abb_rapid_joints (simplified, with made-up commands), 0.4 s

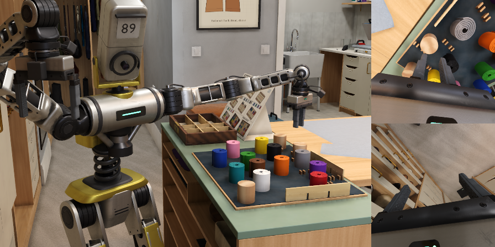R joints 163 50 -139 72 -56 116 -115, 377 -415 390, 0 0 -100, 81 58 0, 110. L joints 99 87 -80 56 -100 106 -32, 310 681 155, 0 -1 -100, 0 -100 1, 28. Torso joints 425. Base. Camera 1268 -850 602, -70 67 -24, 69 73 -1
T_ROB_R: MoveAbsJ [162.9,50.5,-139.3,72.1,-56.2,115.5,-115.4], v10, fine, tool0;
T_ROB_R: g_MoveTo 110.0;
T_ROB_L: MoveAbsJ [99.3,86.8,-80.4,56.2,-100.0,106.2,-32.1], v10, fine, tool0;
T_ROB_L: g_MoveTo 28.2;
Set_torso [425.0];
Set_base [0.0,0.0,0.0];

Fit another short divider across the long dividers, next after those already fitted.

T_ROB_R: MoveAbsJ [162.8,50.3,-139.3,72.2,-56.2,115.5,-115.2], v150, fine, tool0;
T_ROB_L: MoveAbsJ [99.3,87.0,-80.3,56.1,-100.0,106.1,-32.3], v200, fine, tool0;
Set_base [0.0,0.0,-5.9];
